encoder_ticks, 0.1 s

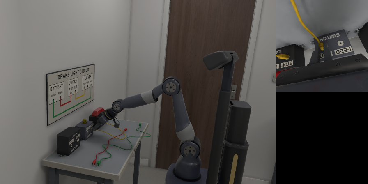R joints 1 27 85 1 26 -2, 649 -6 905, 67 0 -74, 0 100 0, 12. Torso joints 332. Base. Camera 100 1249 1461, 22 -95 -22, -97 -24 7
2057,2354,3018,2059,2338,2029,12,332,0,0,2048

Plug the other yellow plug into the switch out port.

2057,2353,3019,2058,2339,2029,24,332,0,0,2048
